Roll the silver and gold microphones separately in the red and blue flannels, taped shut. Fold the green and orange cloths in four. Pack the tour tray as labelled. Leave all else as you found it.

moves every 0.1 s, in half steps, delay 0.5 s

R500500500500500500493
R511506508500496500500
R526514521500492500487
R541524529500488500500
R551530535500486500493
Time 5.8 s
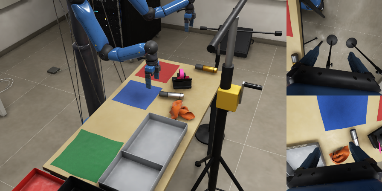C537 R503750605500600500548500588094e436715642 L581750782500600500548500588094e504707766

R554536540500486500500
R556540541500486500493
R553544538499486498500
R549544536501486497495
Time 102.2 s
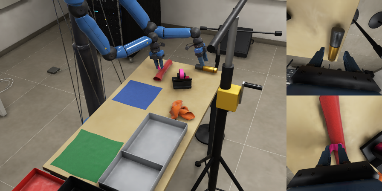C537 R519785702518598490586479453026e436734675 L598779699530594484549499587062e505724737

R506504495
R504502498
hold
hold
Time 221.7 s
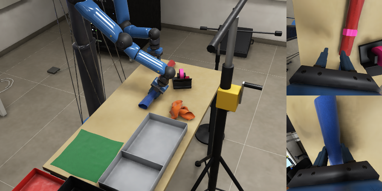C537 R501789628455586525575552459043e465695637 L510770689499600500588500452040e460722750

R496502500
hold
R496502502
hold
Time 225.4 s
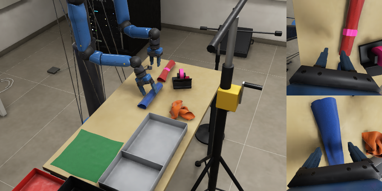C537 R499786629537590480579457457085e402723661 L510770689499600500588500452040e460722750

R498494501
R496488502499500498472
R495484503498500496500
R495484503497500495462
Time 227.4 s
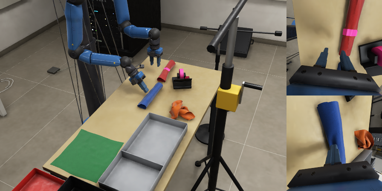C537 R494783632554579471569439462000e385721664 L510770689499600500588500452040e460722750

R514494493
R516494492
R516494492
R514496493
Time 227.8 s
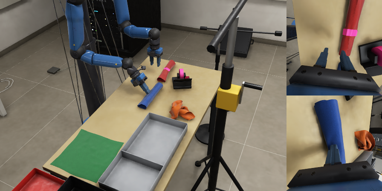C537 R496785630554579471569439462000e388721664 L510770689499600500588500452040e460722750

R514496493
R513496491
R513494491
R516494492
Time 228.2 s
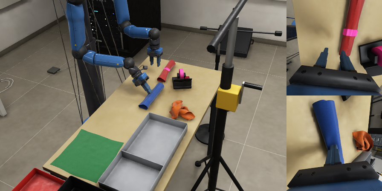C537 R500784629554579471569439462000e391722663 L510770689499600500588500452040e460722750

R516496492
R513498491
R513498491
R516500492
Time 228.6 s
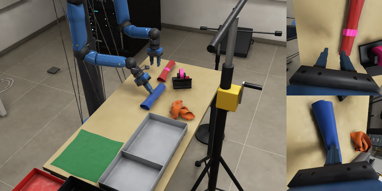C537 R502783627554579471570439462000e394722663 L510770689499600500588500452040e460722750

R516500492
R516498492
R511498495
hold
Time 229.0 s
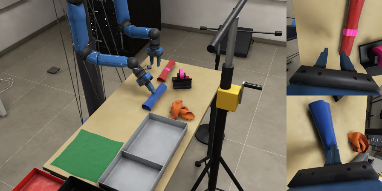C537 R506782625554579471569439462000e397723662 L510770689499600500588500452040e460722750

R500502500
hold
hold
R500494500
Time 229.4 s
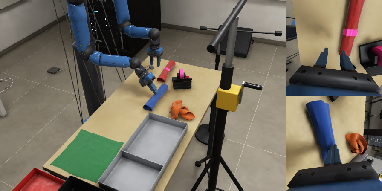C537 R509781623554579471569439462000e401723661 L510770689499600500588500452040e460722750

R500488500500500500510
R504480498499496503508
R505474497496492506512
R507472496495490507500
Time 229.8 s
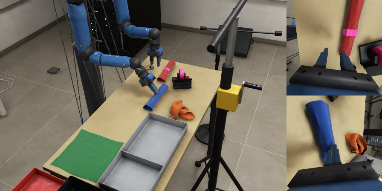C537 R509781623554579471569439462000e402723661 L510770689499600500588500452040e460722750

R507476496495488507500
R505486497
hold
hold
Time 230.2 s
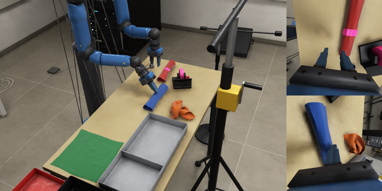C537 R510779623553579471570439463000e402723661 L510770689499600500588500452040e460723750

hold
hold
hold
hold
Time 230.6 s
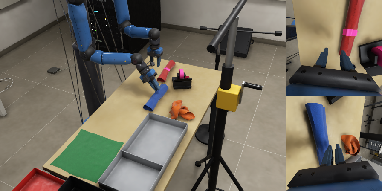C537 R511774622552581472576442470012e404723660 L510770689499600500588500452040e460722750

hold
R502500499
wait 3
R504496498497494504500 L505500502497500495500
R508494498496488509503 L510502502496500491500
R510492497493484513500 L514504502494500487500
R513492498491482513500 L519504502492500484500
R513492498491480513500 L521506503491500482500
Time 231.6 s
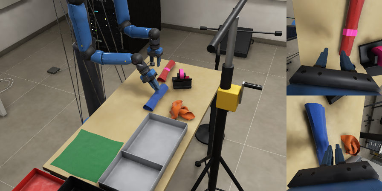C537 R511774622552581472576442470012e404723660 L510770689499600500588500452040e460722750

R514490497492478515504 L522506504488500481500
R514490497492476515500 L524504504487500479500
R519488497490474516500 L524504504489500479500
R519488497490472516500 L524506504489500479500
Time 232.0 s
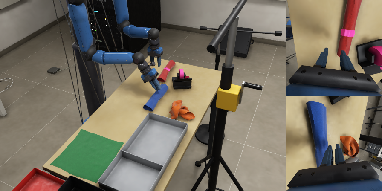C537 R512774622550583473580445476012e407723659 L512770689504600498588495452040e458723752

R519488497490472516500 L526506503487500479500
R521490496490472516500 L524504504490500480500
R521490498490470516503 L521502503490500480500
R521488496491472513500 L519504502491500482500
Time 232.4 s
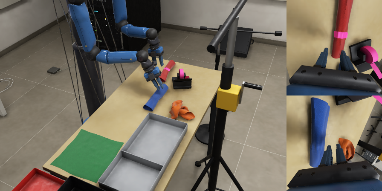C537 R516772621544586475588453494017e413722658 L517772690518598490586480453040e454723757

R521488496493472513505 L517504503493500486500
R521490498492472511500 L513502503495500489500
R521490498494474510500 L510500502496500491500
R521490498495474507500
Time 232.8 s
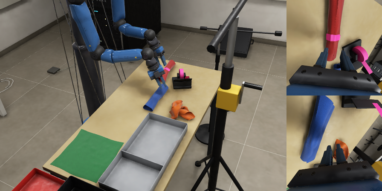C537 R520769620538590478592466519017e421721655 L523773690534592481581461456040e450722761

R521492498496476506500
R521494498498474505500
R524492499499472503500
R525492501497470504500
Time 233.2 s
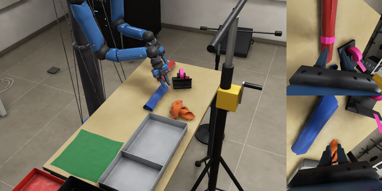C537 R525767620534592480588477542022e429719653 L527774691545586476576449459040e447722764

R525492501498468505500
R528492502498468505500
R528492502498466505500
R528492502498464505500
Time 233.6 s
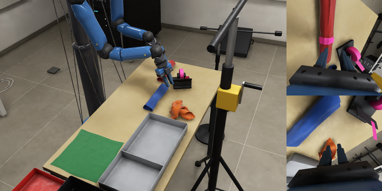C537 R530765619532593484579483559022e435717651 L528774691546585475575447459040e446722765

R528494502498464505500
R528494502498466505500
R526492503498466505500
R526492503498468505500
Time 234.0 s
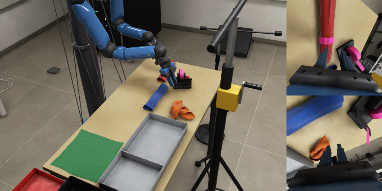C537 R536763620532594490563487577022e441714649 L527774691546585475575447459040e446722765

R523494502498470505500
R521496503500472504500
R521496503500474504503
R519494502500476504500
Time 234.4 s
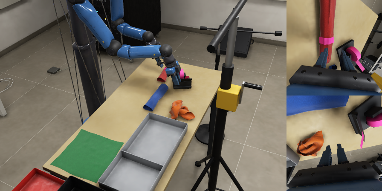C537 R542762620530595497540490591022e449709646 L527774691546585475575447459040e446722765

R516496501500480504500
R512498501499484503500
R510496502500488500500
R505498502500494500500
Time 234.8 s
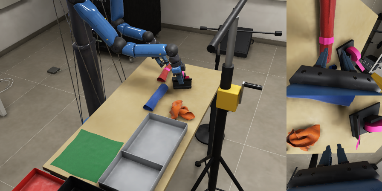C537 R548761621526597503518492598022e456704643 L528774691546585475575447459040e446722765

hold
R498500501
R500498500500500500500
hold
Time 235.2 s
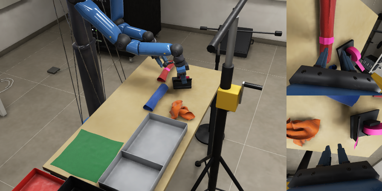C537 R551760621522597507502493600025e462698641 L528774691546585475575447459040e446722765

hold
hold
hold
hold
Re498510501 Le498510501
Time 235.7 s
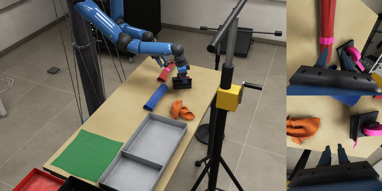C537 R552760621522597508499492600025e464697641 L527774691546585475575447459040e446722765

Re498518501 Le498516501
Re498522501 L500498500e498520501
R500496500e500522500 Le500522500
Re500526500 Le500526500
Re500528500 Le500530500
Re502530499 Le502532499
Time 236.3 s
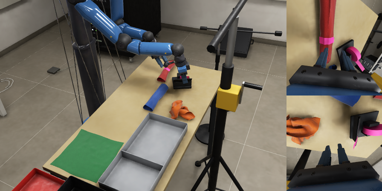C537 R552760621522597508499492600025e464698641 L527774691546585475575447459040e446723765

Re502532499 Le501536497
Re504534498 L500498500e503540496
Re504536498 Le504540496
Re505534497 Le504540496
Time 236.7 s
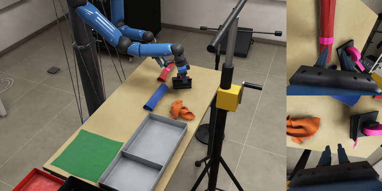C537 R552760621522597508499492600025e463703641 L528774691546585475575447459040e446728765

Re505532497 Le505540493
Re508532498 Le507540492
Re508532498 Le507540492
Re508532498 Le509540491
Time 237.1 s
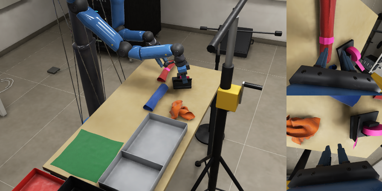C537 R552760621522597507499493600025e464711641 L527774691546585475575447459040e447735764

Re508530498 Le509540491
Re510530497 Le510540488
R500500500e510530497 Le512542487
Re510530497 Le512542487
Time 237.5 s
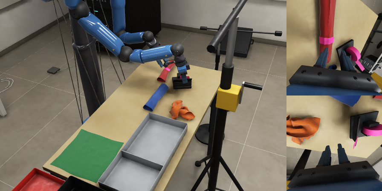C537 R552760621522597508499493600025e465718641 L527774691546585475575447459040e448744763

Re510528497 Le513540487
Re510526497 Le514540484
Re512526496 Le514540484
R500500500e510524497 L500500500e514536484
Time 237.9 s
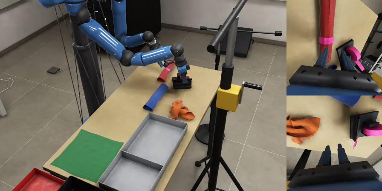C537 R552760621522597508499493600025e466725640 L527774691546585475575447459040e450753761

Re508518498 Le512528487
Re505512497 Le507520492
Re504508498 L500502500e506514495
Le503510496
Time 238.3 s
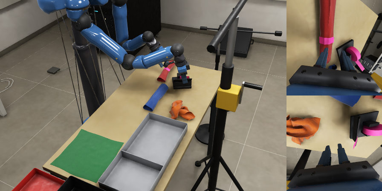C537 R552760621522597507499493600025e468732639 L527774691546585475575447459040e453762758

R498502501
hold
hold
hold
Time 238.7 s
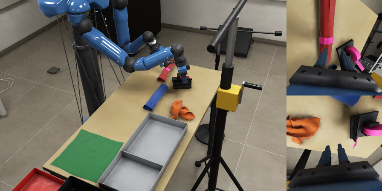C537 R552760621522597508499492600025e470736639 L528774691546585475575447459040e456769755

R503500505505500502500
R505500511513498504500
R506500517519498506500
R508500521521498507500
R509500522524498508500
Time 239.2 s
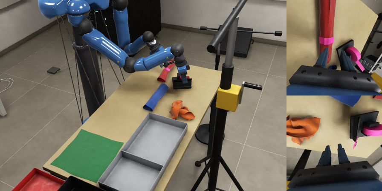C537 R552760621522597508499492600025e470737639 L528774691546585475575447459040e456770754

R509500522527498509500
R510500524528498511500
R511500526530498510497
R510498524529498508497
